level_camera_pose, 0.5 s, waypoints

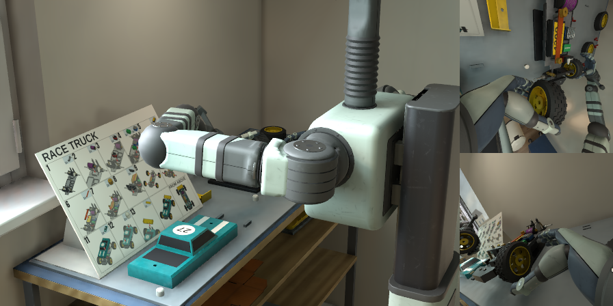R 206 683 1896, -52 17 -84, -85 -17 50, 81, tips 12 -16 100, 17 96 100, 3 95 102, -11 96 99. L 55 595 1643, 93 -3 37, 7 -97 -25, 81, tips 13 8 104, 17 -88 104, 3 -86 105, -10 -84 102. Base. Camera 772, 0 35 94, 100 1 0
R552671724448517416415483550081t500500500i500500500m500500500r500500500 L514649661593497537507403475081t500500500i500500500m500500500r500500500 B500500500

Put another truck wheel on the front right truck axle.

L515651661582491557490401500068t500474502i499514503m501513501
